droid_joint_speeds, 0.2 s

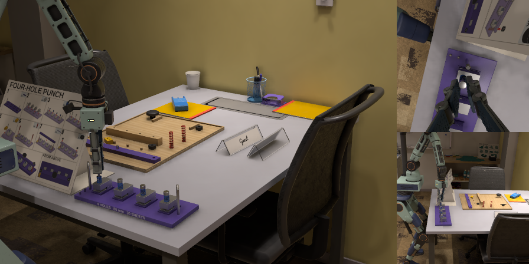R joints 8 23 -27 135 23 27 -1, 306 -182 100, -2 0 -100, 80 60 -2, 14. Torso joints 338. Base. Camera -712 -1403 762, 72 60 -34, 63 -78 -2

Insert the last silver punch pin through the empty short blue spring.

[0.06, 0.07, 0.07, 0.00, 0.07, -0.06, -0.06, 0.94, 0.000, 0.000, 0.000, 0.00]
